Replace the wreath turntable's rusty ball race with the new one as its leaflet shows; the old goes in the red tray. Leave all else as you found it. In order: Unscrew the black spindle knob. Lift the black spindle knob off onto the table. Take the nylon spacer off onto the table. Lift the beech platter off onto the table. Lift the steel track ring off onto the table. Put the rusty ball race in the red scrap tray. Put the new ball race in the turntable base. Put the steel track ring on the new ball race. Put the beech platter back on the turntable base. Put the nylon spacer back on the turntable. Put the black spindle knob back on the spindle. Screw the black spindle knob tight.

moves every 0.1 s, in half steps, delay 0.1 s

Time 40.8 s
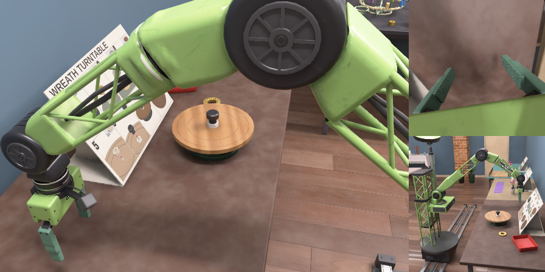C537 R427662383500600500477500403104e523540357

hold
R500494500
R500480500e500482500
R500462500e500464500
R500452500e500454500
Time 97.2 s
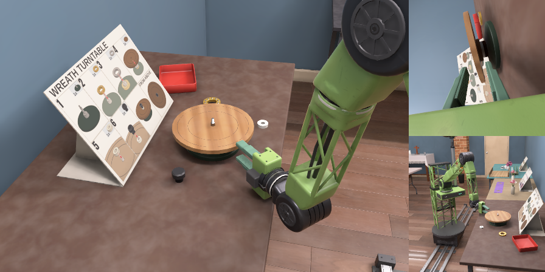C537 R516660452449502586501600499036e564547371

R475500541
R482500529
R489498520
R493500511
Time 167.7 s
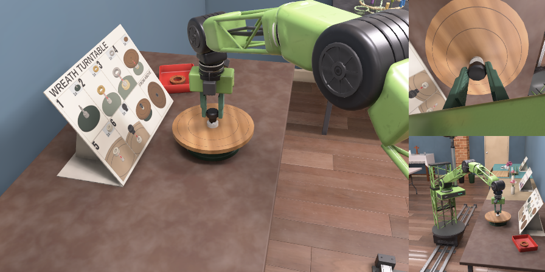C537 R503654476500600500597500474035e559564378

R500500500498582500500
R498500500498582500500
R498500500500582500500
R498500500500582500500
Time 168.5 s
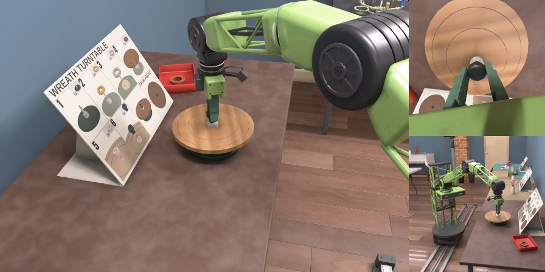C537 R503654476500600500510500400035e559564378

R498500500498582500500
R498500500498582500500
R498500500498582500500
R498500501500582500500
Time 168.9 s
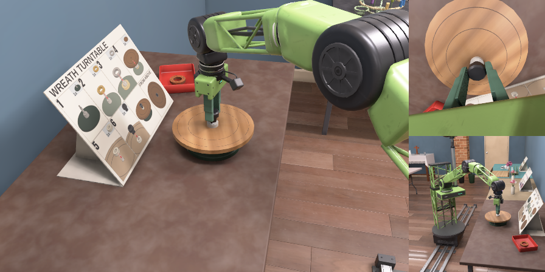C537 R503654476500600500451500413035e559564378

R498500501500582502500
R498500501500580502500
R498500501500580500500
R498500501500582502500
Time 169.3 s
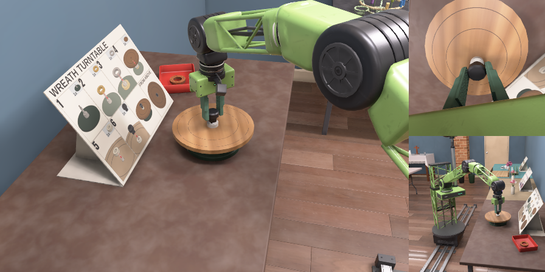C537 R503654476500600500410500456035e559564378

R498500501500582502500
R498500501500582500500
R498500501500582500500
R500500502500582502500
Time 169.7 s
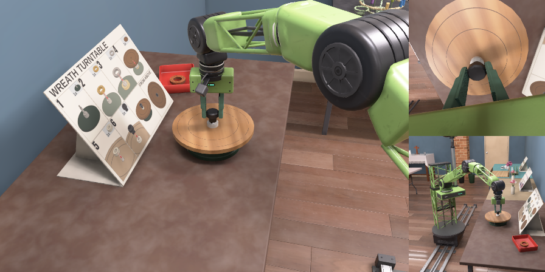C537 R503654476500600500401500515035e559564378

R500500502500582500500
R500500502500582500500
R500500502502580500500
R500500502500580500500
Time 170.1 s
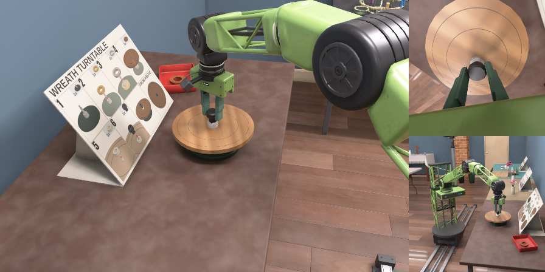C537 R503654476500600500428500569035e559564378

R500500502500582500500
R500500502502582500500
R500500502500582500500
R500500502500582500500
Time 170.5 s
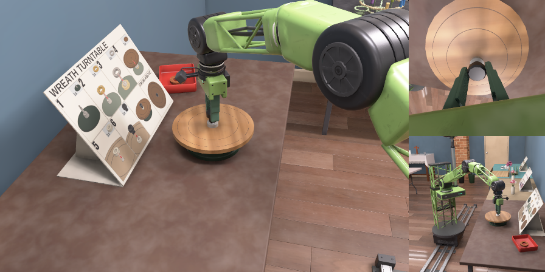C537 R502654476500600500480500598035e559563378

R500500502502564500500
R500500500500532500500
hold
hold
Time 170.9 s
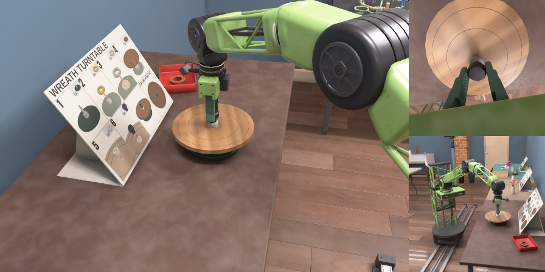C537 R503654476500600500524500597035e559563378

R500500500500498500510
R500500500500490500507
R500500500500462500500
R500500500500434500500
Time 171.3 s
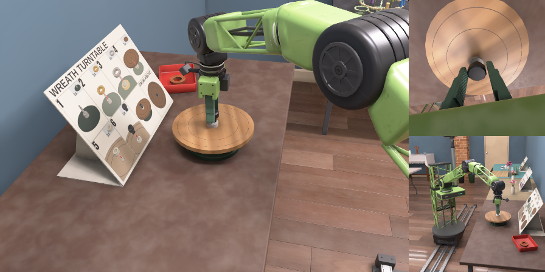C537 R503654476500600500521500598044e559563378

R500500500500420500500
R500500500500416500500
R500500500500416500500
R500500500500418500500
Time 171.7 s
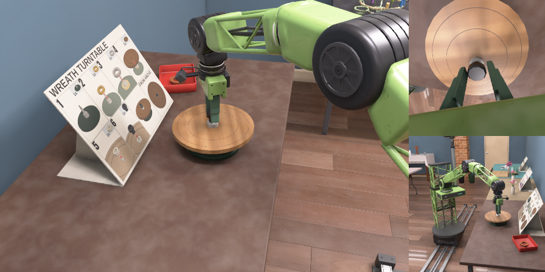C537 R502654476500600500468500595042e559563378

R500500500500418500500
R500500500500416500500
R500500500500416500500
R500500500500418500500
